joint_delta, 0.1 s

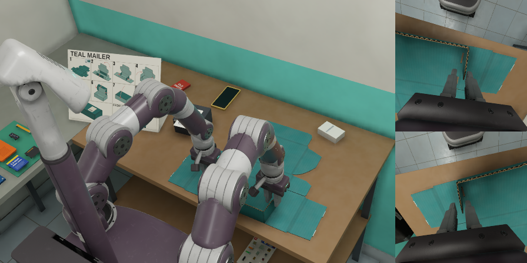R joints -9 47 27 77 -1 26 12, 506 -122 73, 4 0 -100, 3 100 0, 22. L joints -8 51 20 84 -1 23 12, 505 124 73, 6 0 -100, -4 100 -1, 22. Torso joints 780. Base. Camera -349 -568 1311, 56 47 -69, 56 -82 -11

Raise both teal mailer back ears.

R530466492517505529463503 L528466492518495531472503 B500500500
